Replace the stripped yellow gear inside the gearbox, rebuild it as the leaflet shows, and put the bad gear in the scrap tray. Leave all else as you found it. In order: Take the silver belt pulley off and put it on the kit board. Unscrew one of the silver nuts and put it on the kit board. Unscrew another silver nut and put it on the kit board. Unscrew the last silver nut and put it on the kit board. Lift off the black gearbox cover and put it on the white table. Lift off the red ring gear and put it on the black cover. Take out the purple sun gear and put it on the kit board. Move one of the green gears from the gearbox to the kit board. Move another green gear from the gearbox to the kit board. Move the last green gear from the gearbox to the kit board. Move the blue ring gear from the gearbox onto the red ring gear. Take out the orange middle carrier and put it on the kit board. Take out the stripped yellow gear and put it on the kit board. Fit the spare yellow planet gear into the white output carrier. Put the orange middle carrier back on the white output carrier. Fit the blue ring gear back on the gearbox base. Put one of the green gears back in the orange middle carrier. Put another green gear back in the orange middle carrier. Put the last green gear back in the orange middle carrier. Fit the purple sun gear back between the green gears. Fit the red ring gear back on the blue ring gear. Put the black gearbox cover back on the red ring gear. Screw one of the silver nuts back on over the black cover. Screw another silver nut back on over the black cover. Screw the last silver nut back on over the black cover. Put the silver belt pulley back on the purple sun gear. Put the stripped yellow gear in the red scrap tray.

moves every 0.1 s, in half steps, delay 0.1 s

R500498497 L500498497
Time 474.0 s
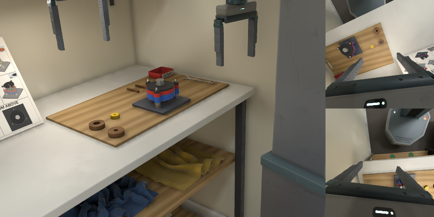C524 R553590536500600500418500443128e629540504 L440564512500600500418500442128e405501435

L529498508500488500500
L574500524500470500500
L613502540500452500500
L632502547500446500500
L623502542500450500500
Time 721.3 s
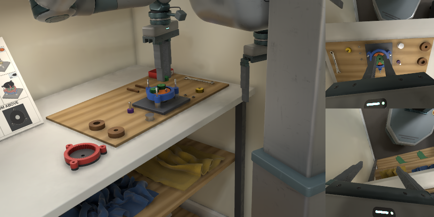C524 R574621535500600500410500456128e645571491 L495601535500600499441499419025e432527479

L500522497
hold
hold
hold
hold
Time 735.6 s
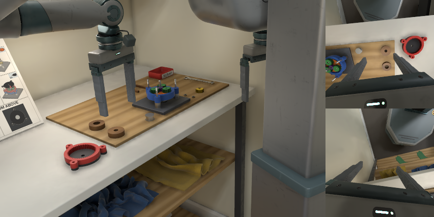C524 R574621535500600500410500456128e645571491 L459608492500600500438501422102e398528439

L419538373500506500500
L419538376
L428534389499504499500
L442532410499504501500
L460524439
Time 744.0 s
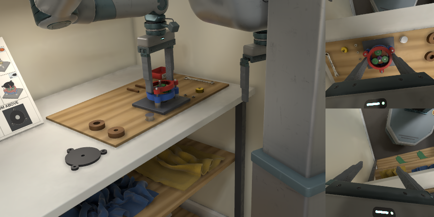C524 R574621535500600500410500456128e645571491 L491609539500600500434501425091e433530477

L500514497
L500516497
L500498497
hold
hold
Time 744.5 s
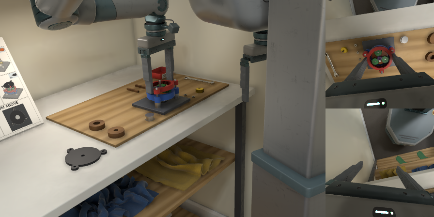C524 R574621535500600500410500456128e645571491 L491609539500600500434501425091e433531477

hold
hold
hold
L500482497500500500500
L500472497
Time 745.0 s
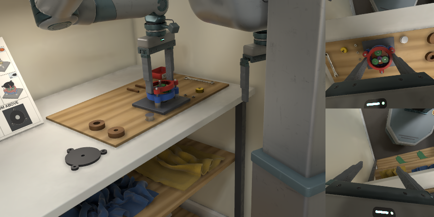C524 R574621535500600500410500456128e645571491 L491609539500600500434500425091e433531477

L500464497
L500464497
L499468496
L500470497
L500478497
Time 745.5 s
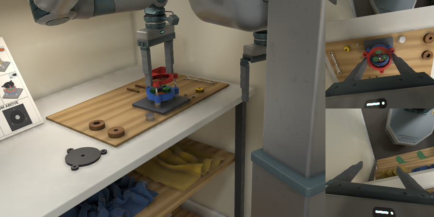C524 R574621535500600500410500456128e645571491 L491603539500600500434500425091e432528478

hold
hold
hold
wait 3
L499502496504500504500
L500504497507500507500
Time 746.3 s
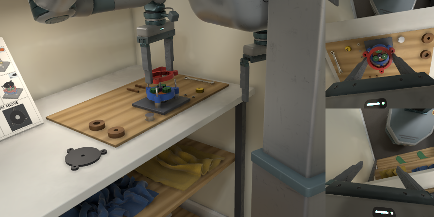C524 R574621535500600500410500456128e645571491 L491601539500600500434500425091e432527478

L500506497509500510500
L500506497509500510500
L500504497507500507500
hold
hold
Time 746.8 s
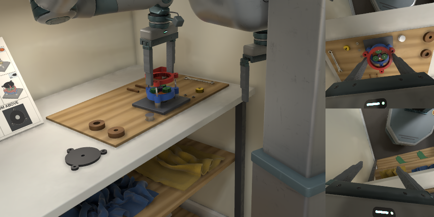C524 R574621535500600500410500456128e645571491 L491603539494600506434500425091e432528478

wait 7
L497500497
L497502497
L497504497
L497506497
L497508497
L499510499
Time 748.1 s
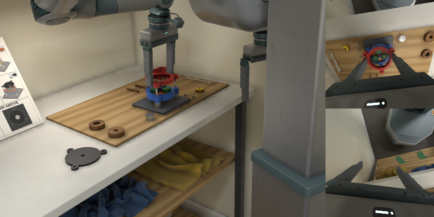C524 R574621535500600500410500456128e645571491 L491604539494600506434500425091e432528478

L500510497
L500512497
L500512497
L500512497
L500512497
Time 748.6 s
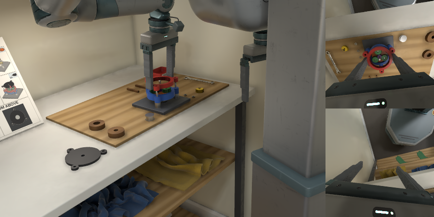C524 R574621535500600500410500456128e645571491 L491606539494600506434500425091e433530478

L500512497
L500512497
L500512497e506500503
L499512496
L499512496
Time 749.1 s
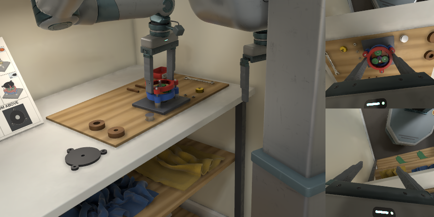C524 R574621535500600500410500456128e645571491 L491609539494600506434500425091e433531477

L499514496
L500498497
hold
hold
hold
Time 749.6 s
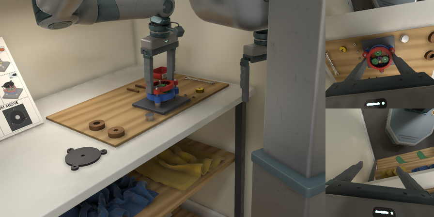C524 R574621535500600500410500456128e645571491 L491610539494600506434500425091e434531478

hold
hold
L499490496
L499482496
L499468496
L499456496
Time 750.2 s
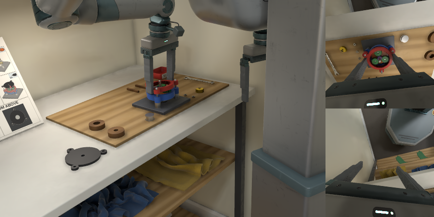C524 R574621535500600500410500456128e645571491 L491609539494600506434500425091e433531478

L499450496
L499458496499500501500
L500470497
hold
hold
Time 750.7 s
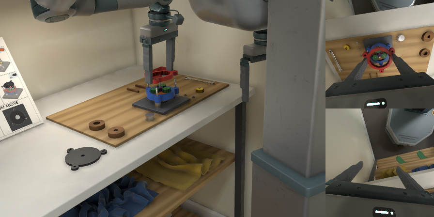C524 R574621535500600500410500456128e645571491 L491601539493600505434500425091e432527479

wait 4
L497498497
hold
hold
L499480496500500497500
L495466491
L463466469499500496500
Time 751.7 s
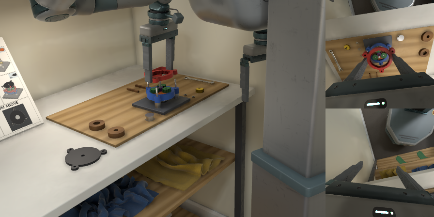C524 R574621535500600500410500456128e645571491 L491599539494600505434500425091e432526479

L428482442497500497500e426488449
L393498419496500496500e400492421
L384508409496500496500e395494406
L389524412496500496500e407504401
L403546421496500496500e428512409
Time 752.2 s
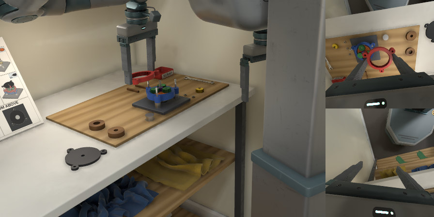C524 R574621535500600500410500456128e645571491 L474597526496600504434501425091e416524467

L430580442496500496500
L454606461496500496500
L477608478
L488590490497500497500
L496558496
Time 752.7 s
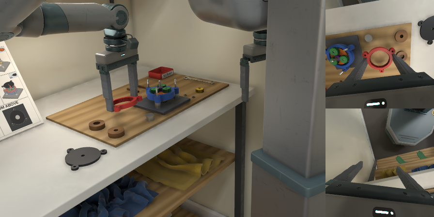C524 R574621535500600500410500456128e645571491 L461615516500600501434500425091e407530452

L500534497
L500518497
L500514497
L500512497
L500510497
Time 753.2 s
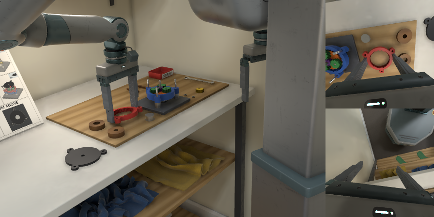C524 R574621535500600500410500456128e645571491 L461622516500600501434501425091e409535451

hold
hold
hold
L500500500500500500514
L500500500500500500511
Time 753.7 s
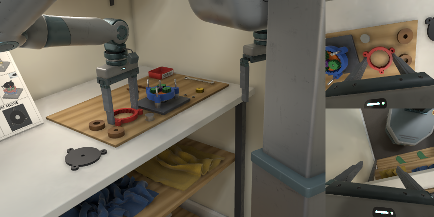C524 R574621535500600500410500456128e645571491 L461623516500600501434501425093e409536451

hold
hold
L500492497
L500466497
L503432500e484464509
L511394506500498500500
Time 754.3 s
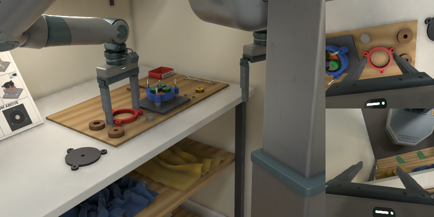C524 R574621535500600500410500456128e645571491 L461623516500600500434500425102e409535451

L526374514500496500460
L558392531500492500460
L589426546500490500460
L615462563500488500473e582496596
L626482569500486500500
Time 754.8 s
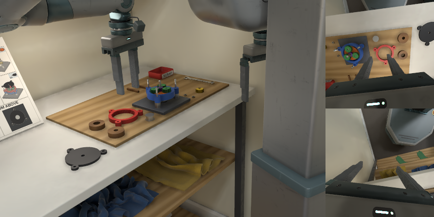C524 R574621535500600500410500456128e645571491 L469602520500600501437501422055e410527459

L628494572500486500500
L619500565500486500500
L584502545500490500500
hold
hold
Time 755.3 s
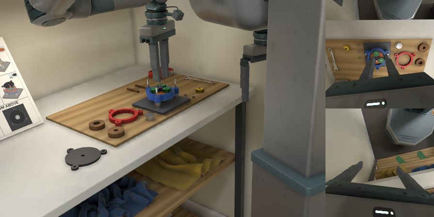C524 R574621535500600500410500456128e645571491 L494600534500600500445500417037e431529477

L499502499
L499520499
L501540499
L501538499
L500522497
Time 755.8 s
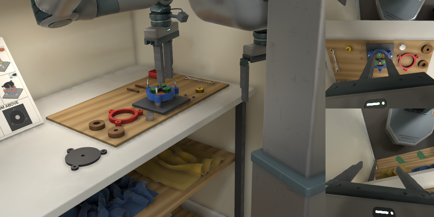C524 R574621535500600500410500456128e645571491 L496603536500600500445500416037e433530478

hold
hold
hold
hold
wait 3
L500510497e503500503
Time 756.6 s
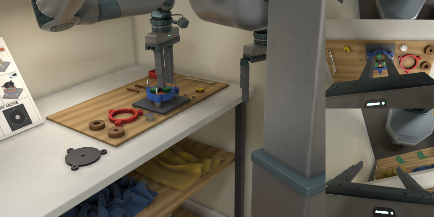C524 R574621535500600500410500456128e645571491 L496606536500600500445500416037e434532477

L501522499500498500500
L501528499
L500524500
L499514499
hold
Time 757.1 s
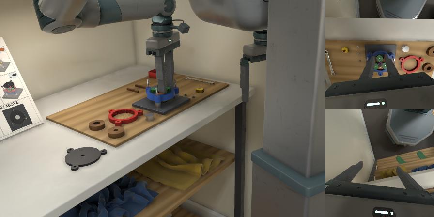C524 R574621535500600500410500456128e645571491 L496610536500600500446500416037e435533477

hold
L499500496
L500500497500500500482
hold
hold
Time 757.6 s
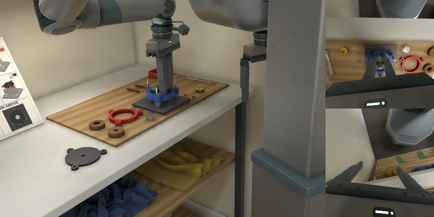C524 R574621535500600500410500456128e645571491 L496611536500600500446500416025e435534477

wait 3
L497498497
hold
hold
L497498497
L497498497
hold
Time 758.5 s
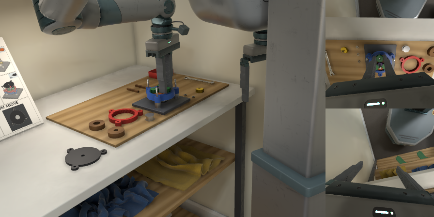C524 R574621535500600500410500456128e645571491 L496611536500600500446500416025e435534477

hold
L499500499
hold
hold
hold
L499500496
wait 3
L499500496500500500515
L497500497500500500512
